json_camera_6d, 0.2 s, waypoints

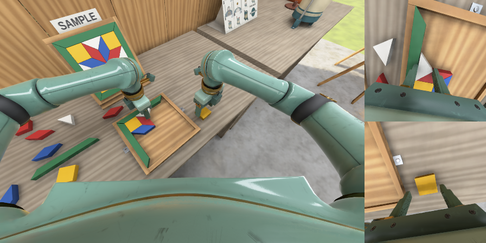R 96 -56 525, -1 48 87, 74 -58 33, 72. L -164 -37 527, 0 48 88, 66 66 -36, 37. Base. Camera 485, 0 -48 -88
{"right": {"position": [0.096, -0.056, 0.525], "rotation": [-0.672, -0.652, 0.353, 0.741, -0.584, 0.333], "gripper": 0.072}, "left": {"position": [-0.164, -0.037, 0.527], "rotation": [0.753, -0.577, 0.316, 0.658, 0.660, -0.363], "gripper": 0.037}, "base": [0.000, 0.000, 0.000]}

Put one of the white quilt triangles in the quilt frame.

{"right": {"position": [0.096, -0.056, 0.525], "rotation": [-0.672, -0.652, 0.353, 0.741, -0.584, 0.333], "gripper": 0.072}, "left": {"position": [-0.164, -0.038, 0.527], "rotation": [0.753, -0.577, 0.316, 0.658, 0.660, -0.363], "gripper": 0.047}, "base": [0.000, 0.000, 0.000]}
